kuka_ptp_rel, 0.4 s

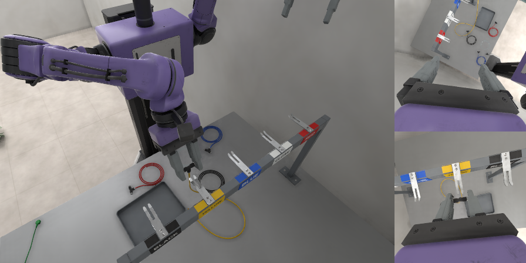R joints 134 32 59 80 85 87 14, 631 -191 355, 42 1 -91, 1 -100 0, 35. L joints 156 -14 -45 61 112 -138 139, 524 247 551, 23 -44 -87, -95 -31 -9, 94. Torso joints 729. Base. Camera 858 -326 783, -54 38 -75, 57 82 0

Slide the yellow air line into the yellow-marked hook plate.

R: PTP_REL {A1 -1.39, A2 -1.43, A3 0.12, A4 -2.93, A5 0.34, A6 -0.26, A7 -1.22}
R: GRIP(24.7)
L: PTP_REL {A1 -0.06, A2 0.06, A3 -0.01, A4 -0.07, A5 0.00, A6 0.00, A7 0.00}
